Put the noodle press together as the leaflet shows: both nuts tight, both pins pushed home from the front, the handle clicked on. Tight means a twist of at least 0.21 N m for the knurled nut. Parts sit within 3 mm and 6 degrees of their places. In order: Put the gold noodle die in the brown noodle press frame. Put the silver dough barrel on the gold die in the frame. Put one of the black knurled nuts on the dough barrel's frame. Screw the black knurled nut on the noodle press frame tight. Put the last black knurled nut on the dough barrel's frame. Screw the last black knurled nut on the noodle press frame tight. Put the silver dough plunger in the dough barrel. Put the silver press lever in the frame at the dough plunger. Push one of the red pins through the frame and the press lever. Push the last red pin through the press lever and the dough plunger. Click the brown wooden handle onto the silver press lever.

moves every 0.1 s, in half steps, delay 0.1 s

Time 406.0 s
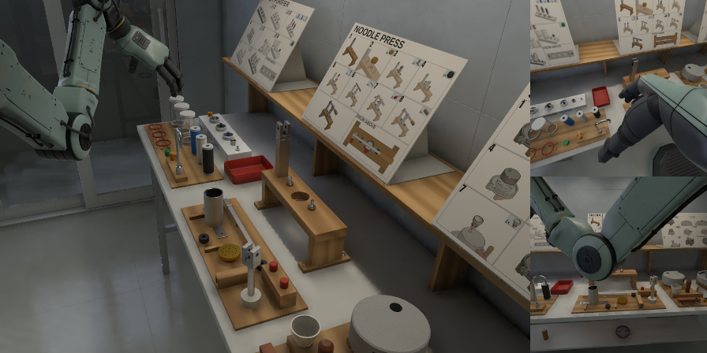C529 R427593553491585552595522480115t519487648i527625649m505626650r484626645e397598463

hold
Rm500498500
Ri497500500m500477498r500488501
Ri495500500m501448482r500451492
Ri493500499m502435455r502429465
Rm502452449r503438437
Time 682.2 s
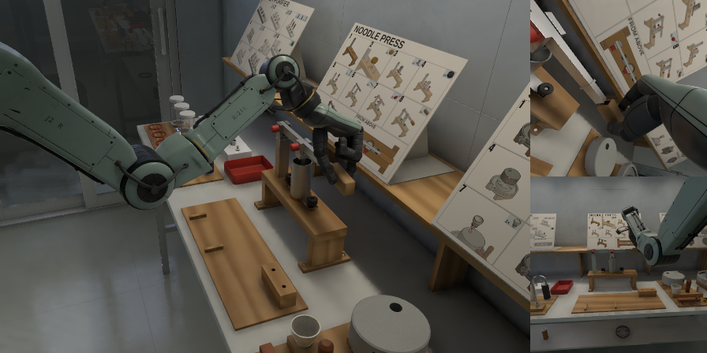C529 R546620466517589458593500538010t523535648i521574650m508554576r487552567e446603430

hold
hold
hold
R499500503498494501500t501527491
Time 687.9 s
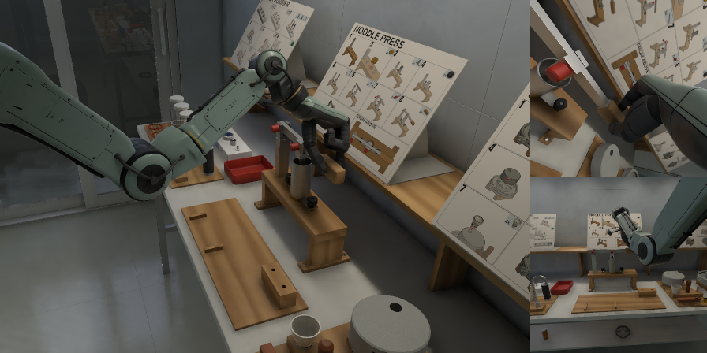C529 R541620478519589458592498539010t520535648i521574650m508554576r487552567e443602436

hold
R500500500
R499502503
hold
hold
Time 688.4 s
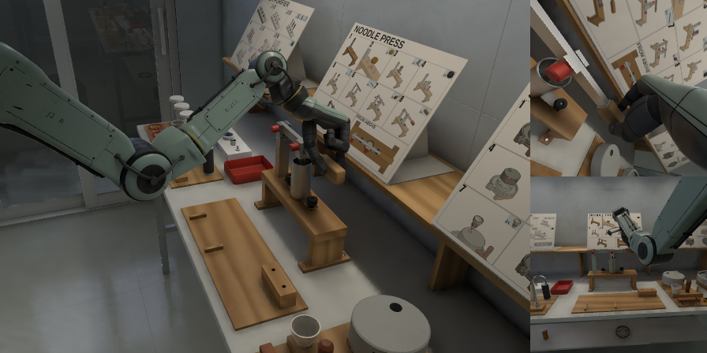C529 R541620478519589458592498539010t520535648i521574650m508554576r487552567e443602436

R500498500
hold
R500500500t502520494i503479492
Rt501507498i501493498
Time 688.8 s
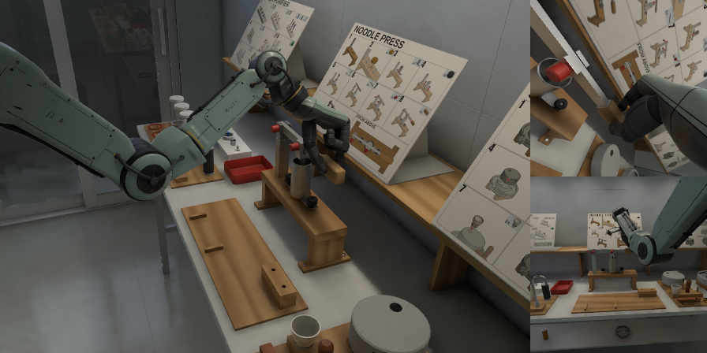C529 R541620478519589458592498539010t520535648i521574650m508554576r487552567e443602436

Rt500499500i500501500
hold
Ri500501500
Rt500500499
Rt500498500i500502500
Rt500494500i499508499m500498503r500498503
Rt500492500i499509499m500499505r500497507
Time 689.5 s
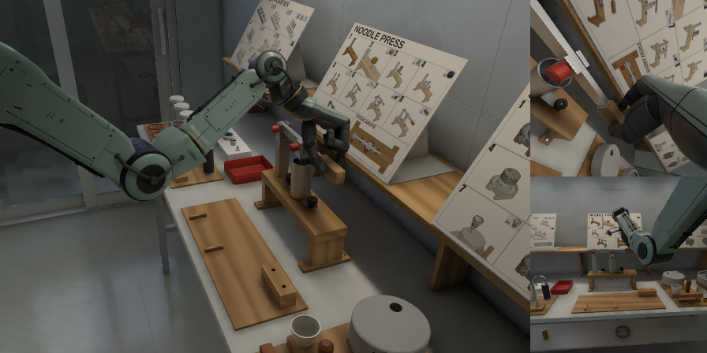C529 R541620478519589458592498539014t520532648i521576650m508554576r487552567e443602436

Rt500495501i499506500m500499509r500497508
Rt500499500m500499509r500498508
Rt500502500m499500507r500499506
Rt500502500m499499504r500500504
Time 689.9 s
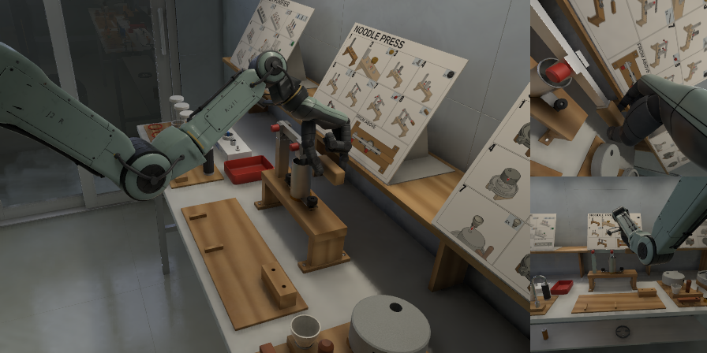C529 R541620478519589458592498539024t520526649i520585650m508552584r487548575e443602436

Rm500500503
hold
R500496500t500498500i500502500
R497480503t500495500i500505500
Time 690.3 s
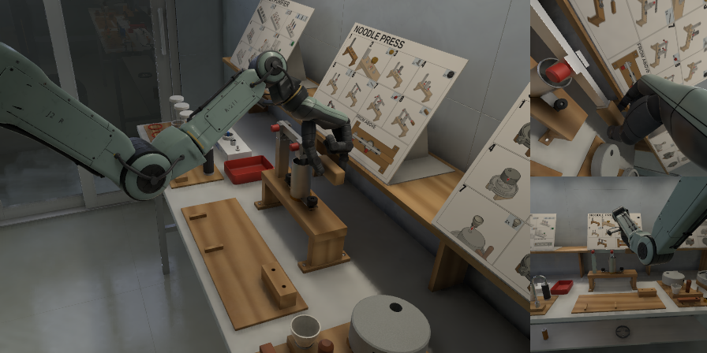C529 R541620478519589458592498539021t520528649i520585650m508552589r487548579e443602436

R492460508t500494500i500506500
R477446501
R459444489t500499500i499500500
R442458475t500497500i500502500
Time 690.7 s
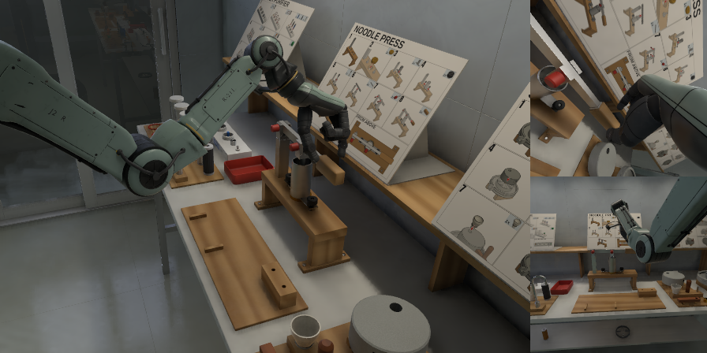C529 R538611478520589458592498539030t520522649i520591650m508552589r487548579e444601437

R430472462t500494500i500505500
R428480459t500491500i500509500
R434484463t500491500i500509500
R448490470
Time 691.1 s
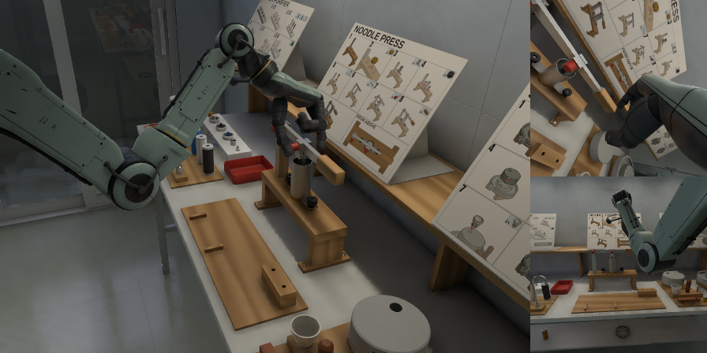C529 R523605471520589459592497539040t520516649i520597650m508552589r487548579e437606434

R465494478t500497500
R482496488
hold
R500500500
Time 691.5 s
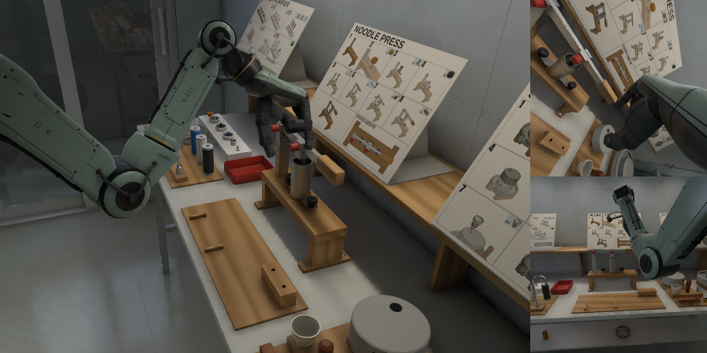C529 R516603467520589459592498539046t520511649i520601650m508552589r487548579e433610432

hold
hold
hold
hold
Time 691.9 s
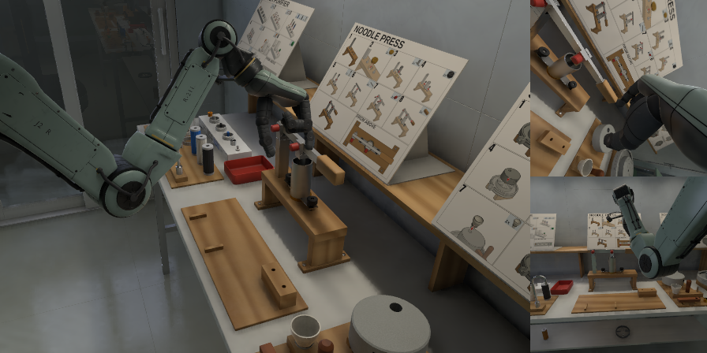C529 R516603467519589458592498539046t520511649i520601650m508552589r487548579e434609432

hold
hold
hold
hold
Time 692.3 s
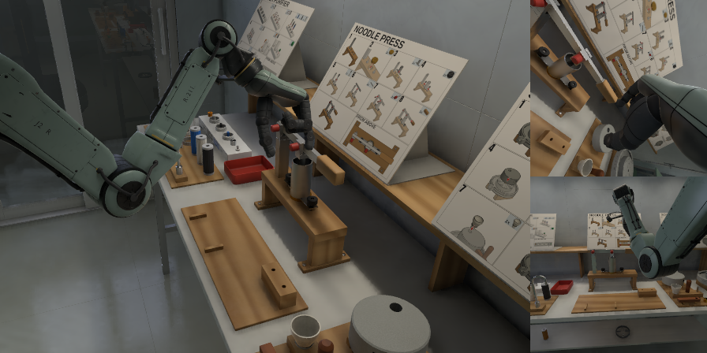C529 R516603467519589458592498539046t520511649i520601650m508552589r487548579e434609432

hold
hold
hold
hold
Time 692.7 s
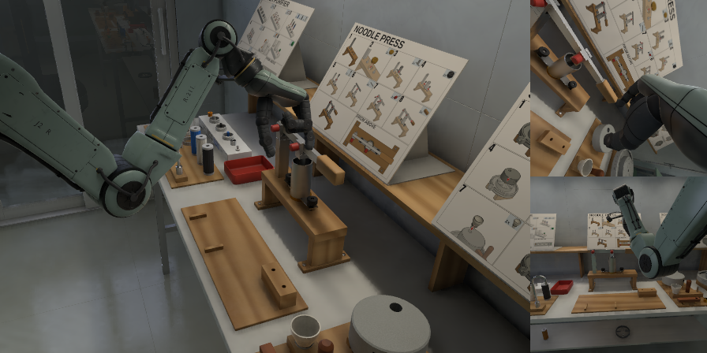C529 R516603467519589458592498539046t520511649i520601650m508552589r487548579e434609432

done
